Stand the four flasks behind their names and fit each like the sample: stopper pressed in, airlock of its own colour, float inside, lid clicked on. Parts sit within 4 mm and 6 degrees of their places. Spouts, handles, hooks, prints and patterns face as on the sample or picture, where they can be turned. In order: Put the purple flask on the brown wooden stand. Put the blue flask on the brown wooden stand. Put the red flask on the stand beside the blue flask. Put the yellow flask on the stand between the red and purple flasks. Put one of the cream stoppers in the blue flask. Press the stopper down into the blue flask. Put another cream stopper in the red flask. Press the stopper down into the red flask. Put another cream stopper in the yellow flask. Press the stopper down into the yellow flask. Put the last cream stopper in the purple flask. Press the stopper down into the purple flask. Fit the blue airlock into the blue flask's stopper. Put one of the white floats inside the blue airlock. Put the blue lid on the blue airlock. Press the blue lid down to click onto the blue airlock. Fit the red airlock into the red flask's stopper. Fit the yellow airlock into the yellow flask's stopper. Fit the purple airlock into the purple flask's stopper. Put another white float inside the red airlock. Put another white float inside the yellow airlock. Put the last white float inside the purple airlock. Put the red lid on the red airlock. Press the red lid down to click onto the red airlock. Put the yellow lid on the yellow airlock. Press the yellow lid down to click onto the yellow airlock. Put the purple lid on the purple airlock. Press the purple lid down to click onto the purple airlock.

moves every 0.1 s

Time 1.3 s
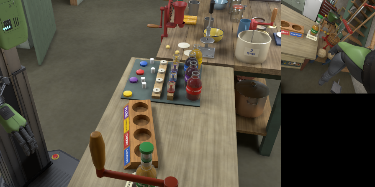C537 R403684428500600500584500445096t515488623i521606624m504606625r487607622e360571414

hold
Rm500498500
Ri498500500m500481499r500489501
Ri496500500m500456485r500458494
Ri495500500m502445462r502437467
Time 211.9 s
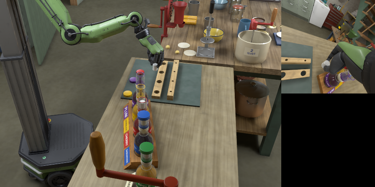C537 R517685550500600500574500433009t515530624i515562625m507545562r490543556e425653562

R496475456500519500500
R494478457499519500500
R491480459500519500500
R488482460500519500500
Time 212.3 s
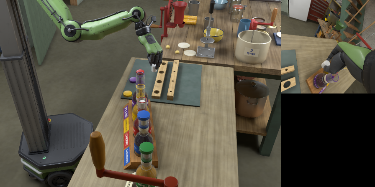C537 R515677535500600500555500417009t515530624i515562625m507545562r490543556e429646554

R486486462500519500500
R484489464500519500500
R482492468500519500500
R481493470500519500500
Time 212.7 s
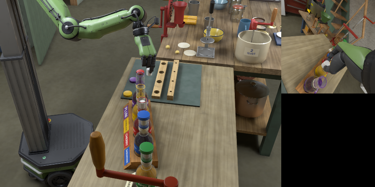C537 R509672520500600500530500405009t515530624i515562625m507545562r490543556e429641548

R480494471500519501500
R481496472500518501500
R484504477500515500500
R487510482499511500500
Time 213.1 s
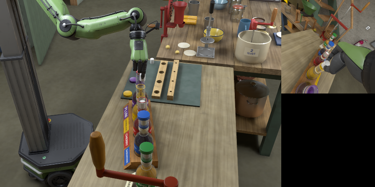C537 R501672507500600500502500400009t515530624i515562625m507545562r490543556e428637543

R492509491500506500500
R497505497
hold
R500501501
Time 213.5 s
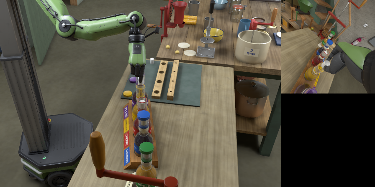C537 R500674506500600500499500400009t515530624i515562625m507545562r490543556e428637543

hold
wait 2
R500502502500499500500
R501504503500498500500
R501505502
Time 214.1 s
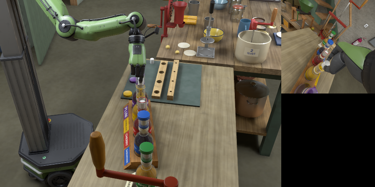C537 R500675506500600500500500400009t515530624i515562625m507545562r490543556e427638543

R500506501500499500500
R500508500500499500500
R500510500
R500510501500499500500
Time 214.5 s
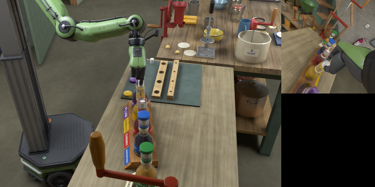C537 R501677506500600500501500400009t515530624i515562625m507545562r490543556e427639544

R500508501500498500500t501508498i501491497
R500505500t500503499i500497499
Rt500499500i500501500
Rt500498500i500502500
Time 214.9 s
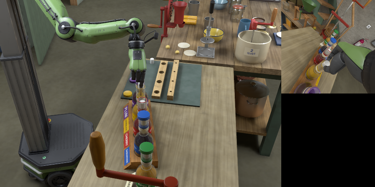C537 R501681506500600500503500400010t515529624i515563625m507545562r490543556e426640544

Rt500497500i500503500
Rt500497500i500503500
Ri500503500m500500501r500500501
Ri500503500m500499506r500499505
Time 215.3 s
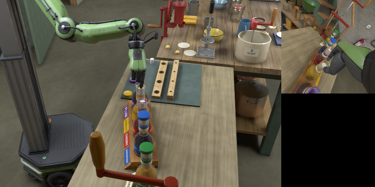C537 R501681506500600500503500400015t515526624i515567625m507545563r490543556e426640544

Rm500499508r500497506
Rt500499500i500502500m500499507r500498507
Rm499500506r500499505
Rt500499501m499500502r500500504
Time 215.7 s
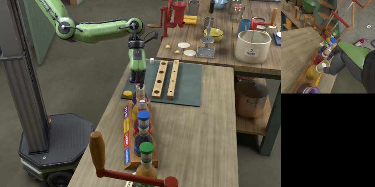C537 R501681506500600500503500400017t515525624i515570625m507543571r490540564e426640544

Rm500500502
R500494501500501500500t500497500i500502500m500500502
R500481502500502500500
R501472510500501499500
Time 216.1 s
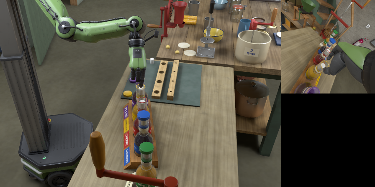C537 R501677507500600500502500400020t515522624i515572625m506543574r490540566e427639544

R503475526500495499500
R504486540500489499500
R505501545500485499500
R505511543500483498500
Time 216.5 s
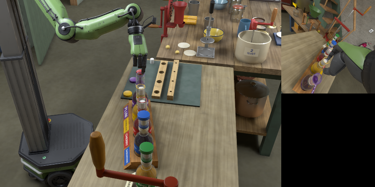C537 R502671521502600500515500401021t515521624i515572625m506543574r490540566e425642546

R506515540501481499500
R506515538501481499500
R506514538501482499500
R505514538501482499500
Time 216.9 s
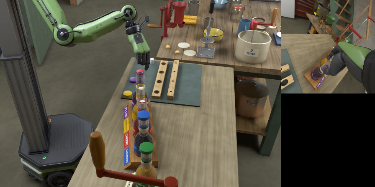C537 R504677537503600501541500409021t515521624i515572625m506543574r490540566e420650551

R505513537501482499500
R505514537501481499500
R506514538501481498500
R506515540501482498500
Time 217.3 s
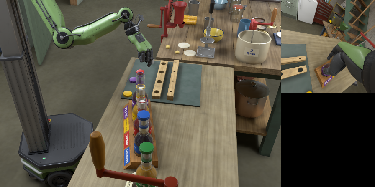C537 R506683552504600503564500424021t515521624i515572625m506543574r490540566e417656557

R506515541502482499500
R505516543501482499500
R506516544501481499500
R506516546502481499500
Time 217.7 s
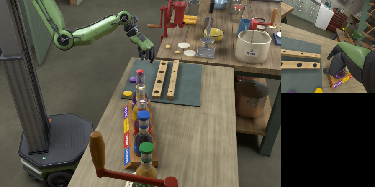C537 R507689568505600506581500441021t515521624i515572625m506543574r490540566e415661567

R507517549502482499500
R507519551502482499500
R507519552502483499500
R507519552502484499500
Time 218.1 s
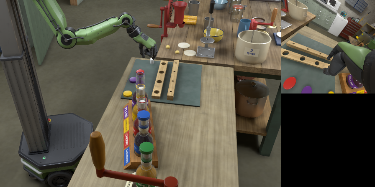C537 R510697591503599510595500467021t515521624i515572625m506543574r490540566e414665580

R507519552502484499500
R506519551502485500500
R506518552502486500500
R507518552502487499500
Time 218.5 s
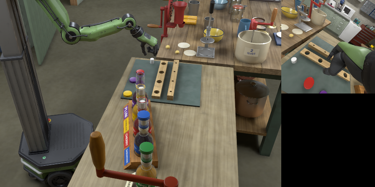C537 R513705613501599513599500489021t515521624i515572625m506543574r490540566e416665594

R507519552502488499500
R507519552502488500500
R506518551502489500500
R506519546502491500500
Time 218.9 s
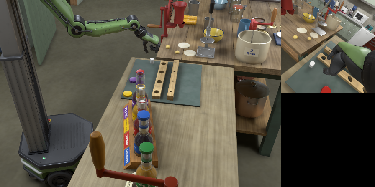C537 R516713635499599516600500507021t515521624i515572625m506543574r490540566e421662606

R504522535502494500500
R502520521501497500500
R500513509
R500507502
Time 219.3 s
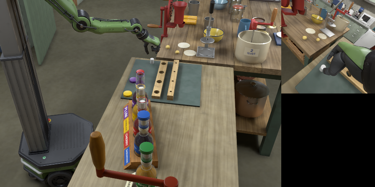C537 R517721645497598517599500513021t515521624i515572625m506543574r490540566e425658612

hold
hold
hold
hold
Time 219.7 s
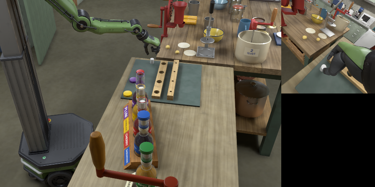C537 R517722645497598517599500513021t515521624i515572625m506543574r490540566e425658612

R501510500i500499500
R501519500t501504500i500496500m500500499
R501522500t501503500i500498500m500501500
R500519500i500498500
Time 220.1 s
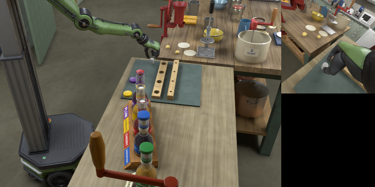C537 R517729645498599517599500513018t515524624i515570625m506543574r490540566e428656612

R500512500t500507499i500493499m500500498r500500498
R500506500t500503500i500496500m500500501r500500501
Ri500497501m500500501r500500501
R499502500500501500500t500501501i500498501
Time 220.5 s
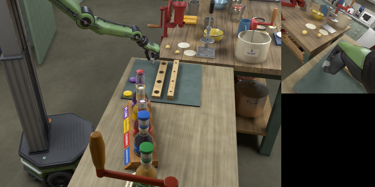C537 R517731645498599517599500513012t515528624i516566626m506544574r490540566e431654612

R500501500t500502501i500495500
R500501500500500500500t500503501i500493500
Rt500501500i500497499
Rt500507498i501494498m500500499r500500499
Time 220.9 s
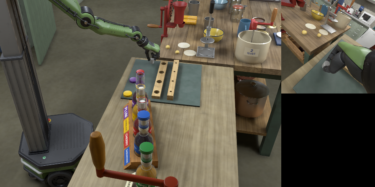C537 R517732645498598517599500512011t515528625i515563626m506544574r490540566e431654612

Rt501512496i502490496m500500497r500500497
Rt501514496i502488496
R500498500m500500497r500500497
R499489497i502487496m500500497r500500497
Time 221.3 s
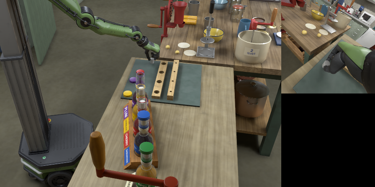C537 R517731645498598517599500512009t515529624i516562625m506544571r490540563e431654612

R499480493500501500500m500500497
R497477482500504500500m500500497r500500497
R495478471500507500500
R492478461500509500500t501513496m500500497r500501497
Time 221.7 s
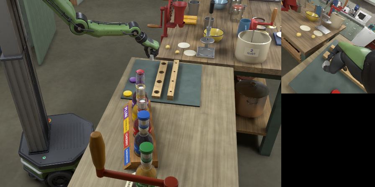C537 R516722636499598517600500505009t515529624i516562625m506544568r490540559e423660608

R492476455500511500500
R492474452500513500500m500500497r500501498
R492473451500514500500
R492474450500514500500m500501497r500501498
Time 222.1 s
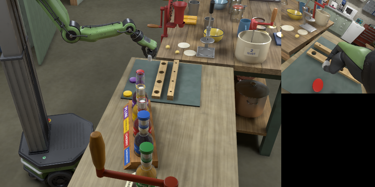C537 R512710615503598518599500486009t515530624i516562625m507544564r490542557e415666597

R492474450500515500500
R492473450500516501500
R491473450500517501500
R492473450500518500500
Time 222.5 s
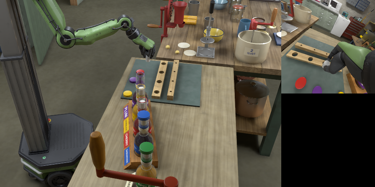C537 R509699594507598517593500463009t515530624i516562625m507545563r490542556e412667583

R492475450500519500500
R492475452499519500500
R492476455499519501500
R493477458500519501500
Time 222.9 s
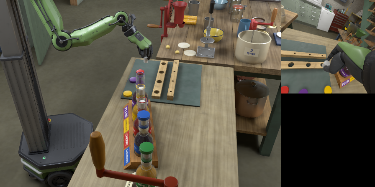C537 R506689575511598514579500438009t515530624i516562625m507545563r490542556e411664569

R493479460500519500500
R493480461500519500500
R493480462500519501500
R494480465500519500500
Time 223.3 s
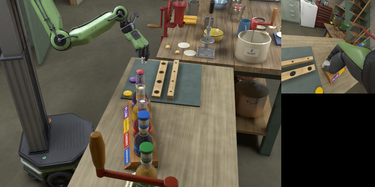C537 R504680558514598510558500419009t515530624i516562625m507545563r490542556e413659559

R495481466500519500500
R494482467500519500500
R494483468500519501500
R494483468500520501500
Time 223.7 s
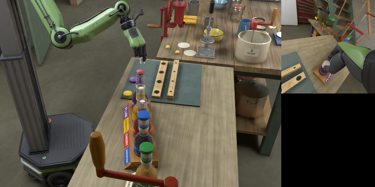C537 R502673545516599506533500406009t515530624i516562625m507545563r490542556e417653552

R494484468500520500500
R494485468499519500500
R494490469499518500500
R495505476500513500500
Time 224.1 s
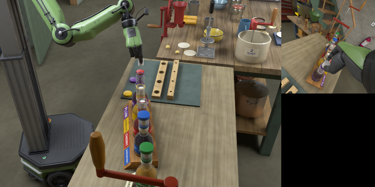C537 R500668532518598501506500400009t515530624i516562625m507545563r490542556e420647547

R496518484500507500500
R498517492
R499508497
hold
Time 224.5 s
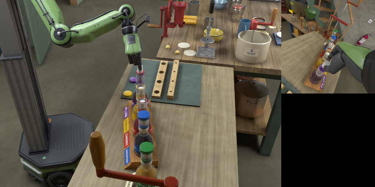C537 R499674528517598500502500400009t515530624i516562625m507545563r490542556e419647546

hold
R500500500
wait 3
R501502501500498500500
R501504502
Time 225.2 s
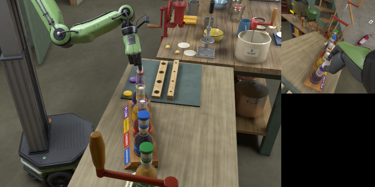C537 R499675528517598501504500400009t515530624i516562625m507545563r490542556e419647546

R501506502500498500500
R500506501
R500508500500498500500
R500510500500498500500
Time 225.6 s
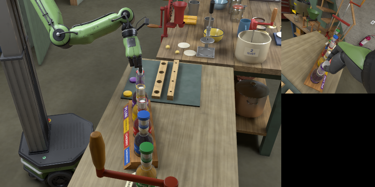C537 R500678529517598501507500400009t515530624i516562625m507545563r490542556e418648546

R500510500500498500500t502513496i501488496r500501500
R500507500t502510498i501491498
R500504501500499500500t500503499i500497499r499500500
R500502501t499499500i500501500r500499500
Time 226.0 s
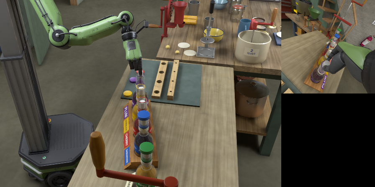C537 R500681529517598501509500400010t516529624i516563626m507545563r489543556e416649547

Rt499498500i500502500
Rt500497500i501503500
Rt500496500i501504500
Rt500496500i500505500m500499505r500499505
